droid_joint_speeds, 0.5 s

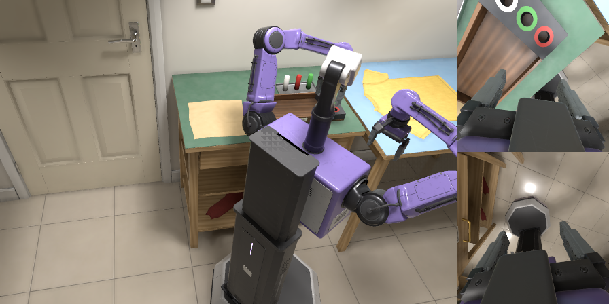R joints 152 40 63 122 -12 -100 98, 341 -112 173, 0 0 -100, 0 -100 0, 94. L joints 160 24 20 101 -8 -82 48, 490 237 133, 0 0 -100, 0 -100 0, 94. Torso joints 578. Base. Camera -774 -448 1087, 51 51 -69, 74 -67 6

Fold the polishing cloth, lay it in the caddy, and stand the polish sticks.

[0.00, 0.00, 0.00, 0.00, 0.00, 0.00, 0.00, 0.00, 0.00, 0.00, 0.00, 0.01, -0.01, 0.00, 0.00, 0.00, 0.000, 0.023, 0.003, 0.443]
